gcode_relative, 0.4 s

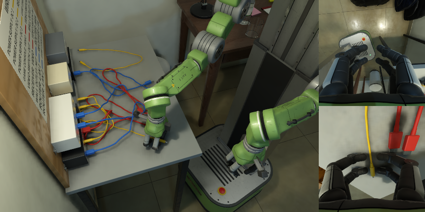R 441 -69 -3, 0 0 -100, -83 -56 0, 19, tips 18 -17 130, 18 17 130, -18 17 130, -18 -17 130. L 277 198 51, 0 -1 -100, 94 -35 1, 20, tips 18 18 147, 18 -18 147, -18 -18 147, -18 18 147. Base. Camera 708 364 841, -34 -53 -78, -84 54 0

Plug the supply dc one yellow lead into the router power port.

T1 G91 G1 X0.0 Y0.0 Z0.0 A0.0 B0.0 C0.0 S7.7
T1 M100 (thumb) 0.0 4.8 0.3
T1 M100 (index) 0.0 -6.6 -0.7
T1 M100 (middle) 0.0 -6.4 -0.6
T1 M100 (ring) 0.0 6.1 -0.8
T2 G91 G1 X0.0 Y0.0 Z0.0 A0.0 B0.0 C0.0 S19.8
